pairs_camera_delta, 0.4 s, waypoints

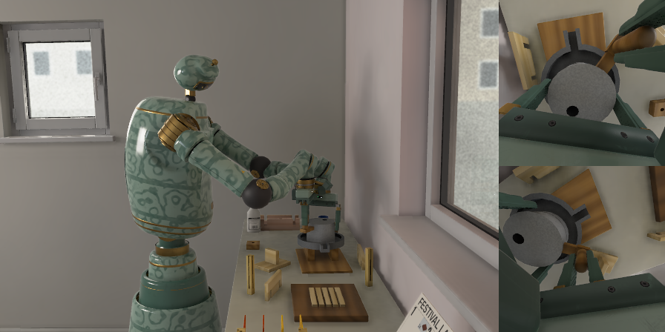R 197 194 1761, 3 99 13, -26 13 -96, 19. L 261 219 1828, -4 100 -2, -92 -3 38, 110. Base. Camera 597, -2 -99 -14

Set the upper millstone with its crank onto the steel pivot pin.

R: position x=-8 y=-2 z=+11 rotation rx=+0.0 ry=+0.0 rz=+0.1 grip=-19 | L: position x=+9 y=-45 z=+23 rotation rx=+0.0 ry=+0.0 rz=+0.1 | base forward=+0 left=+0 turn_left=+0.0
